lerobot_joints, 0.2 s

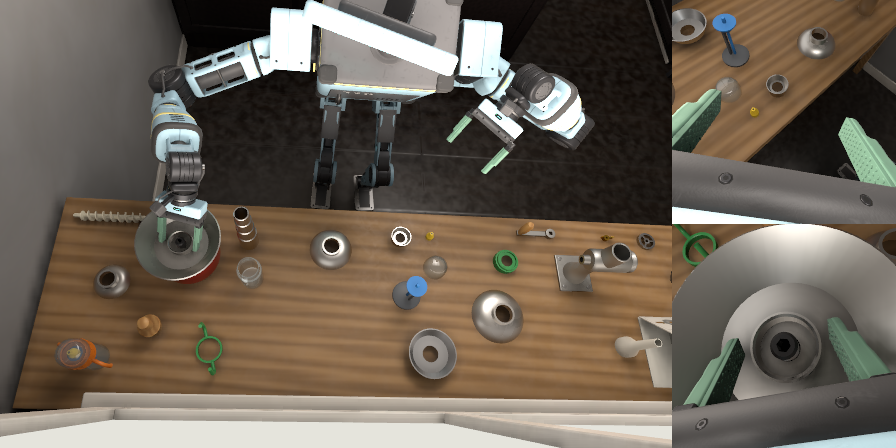R joints 80 71 -33 103 -122 76 36, 593 -501 926, 61 -15 -77, -22 -97 1, 78. L joints 93 62 -11 144 -81 89 21, 378 210 1084, 54 -53 -65, -78 -61 -14, 110. Torso joints 328. Base. Camera 943 -190 2013, -36 7 -93, -2 100 9
{"right_j1.pos": 79.5, "right_j2.pos": 71.1, "right_j3.pos": -32.6, "right_j4.pos": 102.9, "right_j5.pos": -122.4, "right_j6.pos": 76.4, "right_j7.pos": 35.5, "right_grip.pos": 71, "left_j1.pos": 93.1, "left_j2.pos": 62.1, "left_j3.pos": -11.0, "left_j4.pos": 143.9, "left_j5.pos": -80.9, "left_j6.pos": 89.3, "left_j7.pos": 20.6, "left_grip.pos": 100, "t1.pos": 328.5, "forward.pos": 0.0, "left.pos": 0.0, "turn_left.pos": 0.0}

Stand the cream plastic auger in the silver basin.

{"right_j1.pos": 80.9, "right_j2.pos": 73.0, "right_j3.pos": -31.3, "right_j4.pos": 104.1, "right_j5.pos": -118.6, "right_j6.pos": 78.7, "right_j7.pos": 32.8, "right_grip.pos": 71, "left_j1.pos": 93.1, "left_j2.pos": 62.1, "left_j3.pos": -10.9, "left_j4.pos": 143.9, "left_j5.pos": -80.8, "left_j6.pos": 89.3, "left_j7.pos": 20.6, "left_grip.pos": 100, "t1.pos": 328.5, "forward.pos": -0.1, "left.pos": -0.2, "turn_left.pos": 0.0}
